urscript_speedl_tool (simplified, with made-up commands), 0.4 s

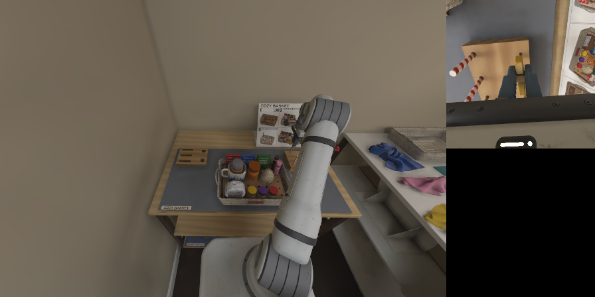R 428 608 662, 1 100 -1, 1 1 100, 12. Base. Camera 748, 0 70 71, 100 0 0

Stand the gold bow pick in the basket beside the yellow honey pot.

speedl(in_tool([0.000, 0.001, -0.050, 0.00, 0.00, 0.00]), a=5)
rq_move(255)
set_base([0.000, 0.000, 0.000])
